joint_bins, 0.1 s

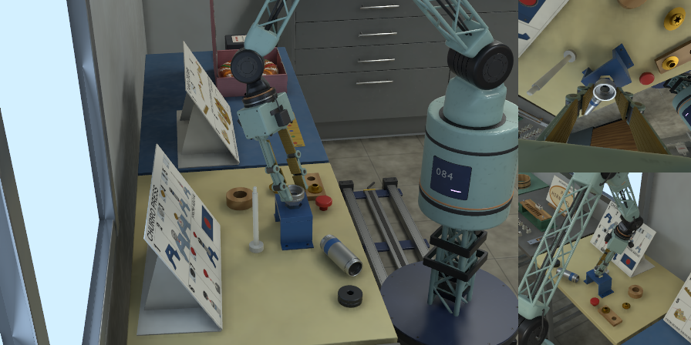R joints 28 38 110 28 48 -142, 662 -206 980, -1 41 -91, -100 -2 0, 57. Torso joints 152. Base. Camera 2008 785 1993, -67 -55 -50, -63 78 -2

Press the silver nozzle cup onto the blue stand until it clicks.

128 128 128 128 128 128 68 128 128 128 128
